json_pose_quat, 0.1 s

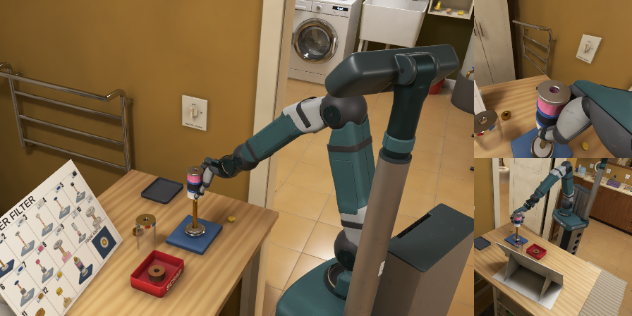R 587 74 181, 26 44 -86, 87 -50 0, 40, tips 15 18 124, 21 74 126, 4 73 125. Base. Camera -398 858 1020, 62 -60 -50, -67 -74 5
{"arm": {"position": [0.587, 0.074, 0.181], "rotation": [0.133, -0.835, -0.482, -0.231], "gripper": 0.040, "thumb": [0.015, 0.018, 0.124], "index": [0.021, 0.074, 0.126], "middle": [0.004, 0.073, 0.125]}, "base": [0.000, 0.000, 0.000]}

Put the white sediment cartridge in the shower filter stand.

{"arm": {"position": [0.587, 0.073, 0.170], "rotation": [0.134, -0.834, -0.483, -0.231], "gripper": 0.025, "thumb": [0.017, 0.037, 0.120], "index": [0.021, 0.061, 0.123], "middle": [0.004, 0.067, 0.123]}}
